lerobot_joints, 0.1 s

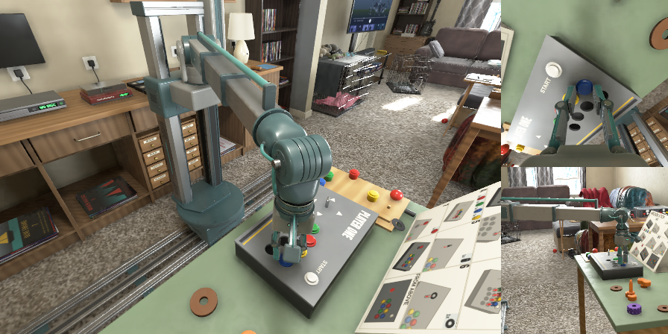R joints 26 88 213 213 0 -88 27, 845 -394 85, 0 0 -100, -81 -59 0, 30. Torso joints 648. Base. Camera 1004 -672 513, -57 60 -57, 72 69 1
{"j1.pos": 26.4, "j2.pos": 88.4, "j3.pos": 213.4, "j4.pos": 213.4, "j5.pos": 0.1, "j6.pos": -88.2, "j7.pos": 27.3, "grip.pos": 31, "t1.pos": 648.2, "forward.pos": 0.0, "left.pos": 0.0, "turn_left.pos": 0.0}

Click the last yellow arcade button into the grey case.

{"j1.pos": 24.9, "j2.pos": 90.4, "j3.pos": 209.7, "j4.pos": 209.7, "j5.pos": 0.1, "j6.pos": -90.2, "j7.pos": 28.5, "grip.pos": 31, "t1.pos": 648.2, "forward.pos": 0.0, "left.pos": 0.2, "turn_left.pos": 0.0}
